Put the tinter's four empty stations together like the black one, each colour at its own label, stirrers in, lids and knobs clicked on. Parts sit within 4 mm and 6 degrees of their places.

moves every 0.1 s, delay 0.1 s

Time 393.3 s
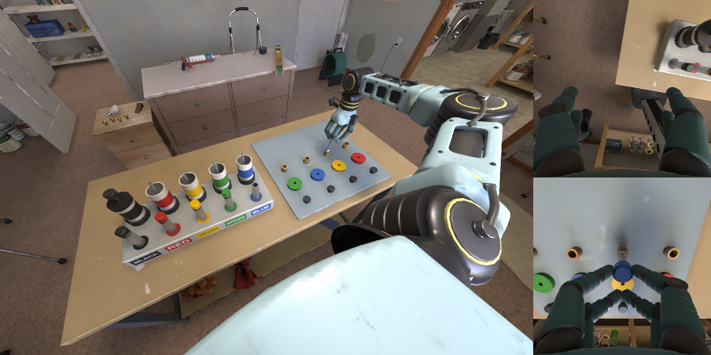C552 R569616392500600500590500543019t518483631i519519631m481506626r481494626e591551319 L369568257500600500581500558112t519566631i519434631m481434631r481566631e397510185 E465552

R466466470
R458470463
R454473459
R452476457
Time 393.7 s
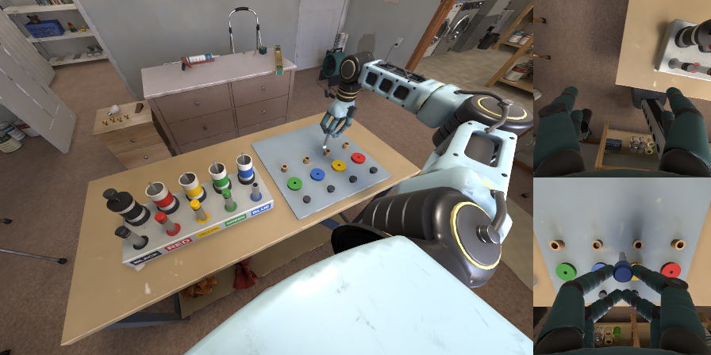C552 R559605384500600501590500543019t518483631i519519631m481506627r481494626e595551315 L369568257500600500581500558112t519566631i519434631m481434631r481566631e396510186 E465552

R451478457
R450480457
R450482456
R450483456
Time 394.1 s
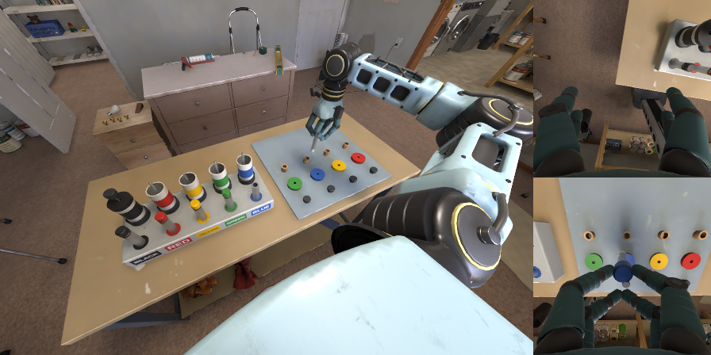C552 R543597370500600501590499543019t518483631i519519631m481506627r481494626e596551315 L369568257500600500581500558112t519566631i519434631m481434631r481566631e397510186 E465552

R450483455
R450484455e483483514
R450486455e480479516
R450487456
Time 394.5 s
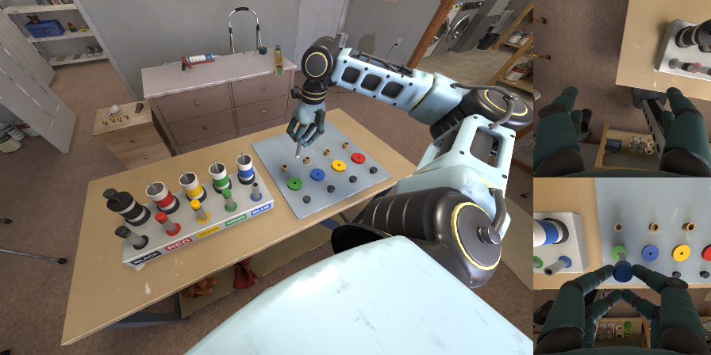C552 R526591355500600501590499543019t518483631i519519631m481506627r481494626e592548318 L369568257500600500581500558112t519566631i519434631m481434631r481566631e397510186 E465552

R449489455
R449491455
R449494455
R453499458e462477516
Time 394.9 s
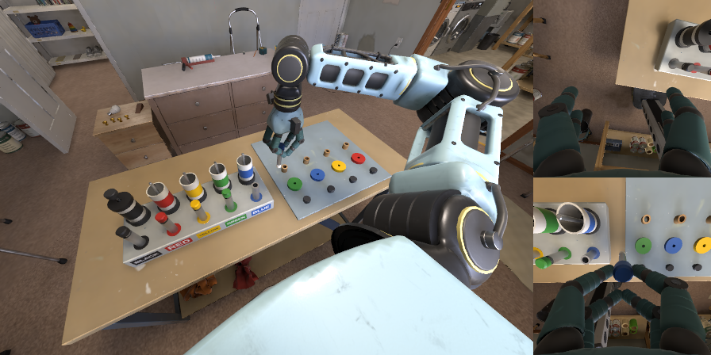C552 R511588342501600501590499543019t518483631i519519631m481506627r481494626e583540325 L369568257500600500581500558112t519566631i519434631m481434631r481566631e397510186 E465552

R459505463
R472511474
R484515484
R494512492
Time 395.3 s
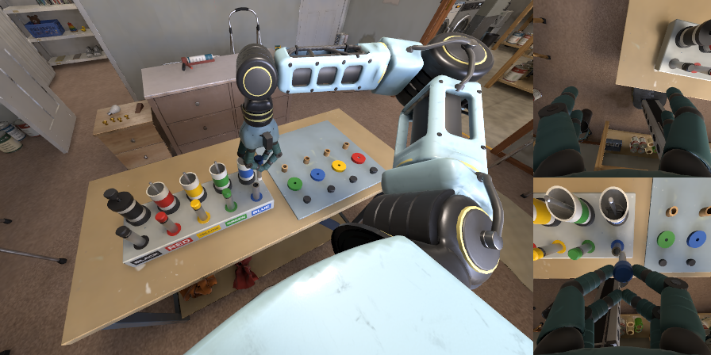C552 R495588329501600501590499543019t518483631i519519631m481506627r481494626e571534330 L370568257500600500581500558112t519566631i519434631m481434631r481566631e397510186 E465552

hold
hold
hold
hold
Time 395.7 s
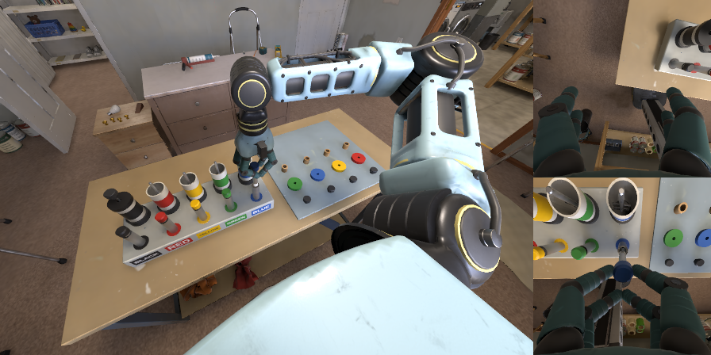C552 R493591326500600500590500543019t518483631i519519631m481506627r481494626e569534330 L369568257500600500581500558112t519566631i519434631m481434631r481566631e397510186 E465552

hold
hold
R502500500
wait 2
R501500499
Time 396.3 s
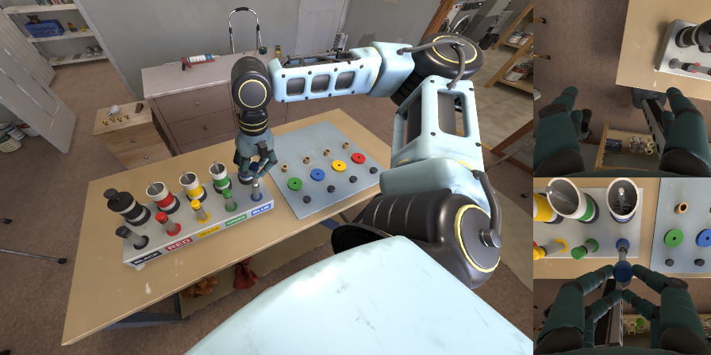C552 R493592327500600500590500543019t518483631i519519631m481506627r481494626e569534330 L370568257500600500581500558112t519566631i519434631m481434631r481566631e397510186 E465552

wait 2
R500500500
R499501502
R499503503
R499505503
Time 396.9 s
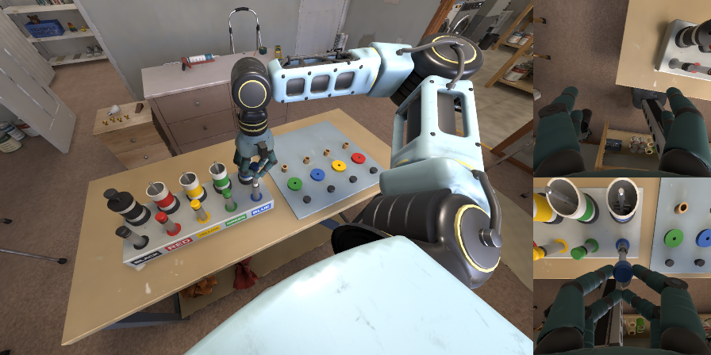C552 R493592327500600500590500543019t518483631i519519631m481506627r481494626e569534330 L369568257500600500581500558112t519566631i519434631m481434631r481566631e397510186 E465552

R500506501
R501506500
R501506499
hold
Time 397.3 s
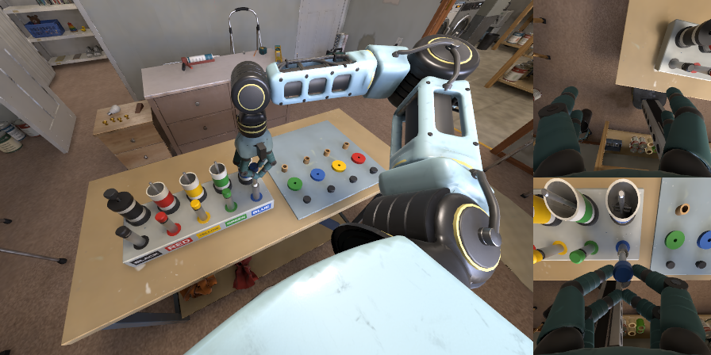C552 R492594328500600500590500543019t518483631i519519631m481506627r481494626e569535331 L370568257500600500581500558112t519566631i519434631m481434631r481566631e397510186 E465552

hold
hold
R501501499
R501512499
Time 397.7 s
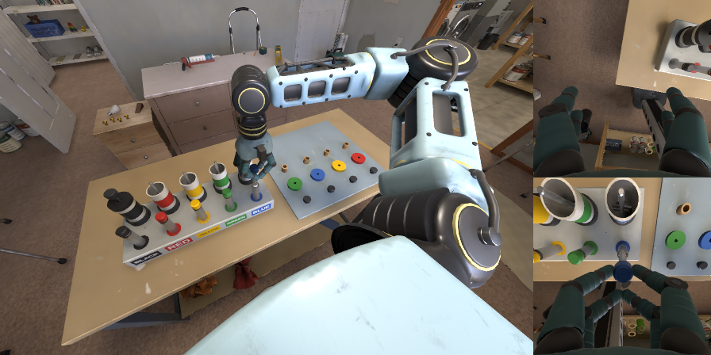C552 R492595328500600500590500543019t518483631i519519631m481506627r481494626e569535331 L370568257500600500581500558112t519566631i519434631m481434631r481566631e397510186 E465552

R501525499
R500534500501500500500
R501536500
R500530499
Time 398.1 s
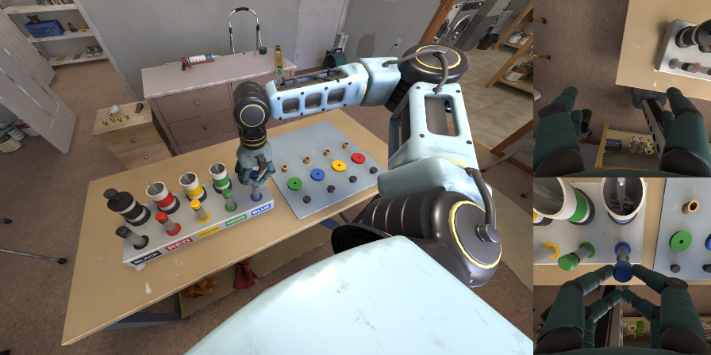C552 R492603328500600500590500543019t518483631i519519631m481506627r481494626e568538332 L369568257500600500581500558112t519566631i519434631m481434631r481566631e397510186 E465552

R501522499500500500500e495503502
R501512499e496499501
R501505499e497500501
hold
